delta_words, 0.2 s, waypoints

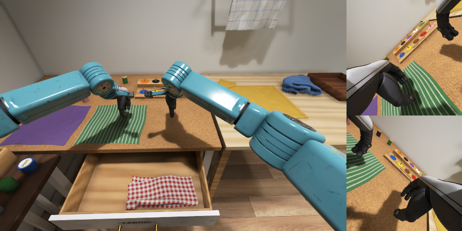R -6 386 490, 0 100 0, -2 0 100, 38, tips 15 21 124, 21 73 125, 4 73 125. L -195 388 489, 0 100 0, 1 0 -100, 38, tips 15 -20 124, 22 -73 125, 4 -74 126. Base. Head 0 40. Camera 1259, 0 64 76, 100 0 0

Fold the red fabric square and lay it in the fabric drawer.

R right 0 tipaway 0t500500500i500500500m500500500 L left 1 near 1 tipaway 0 open 1t500500500i500500500m500500500 B500500500
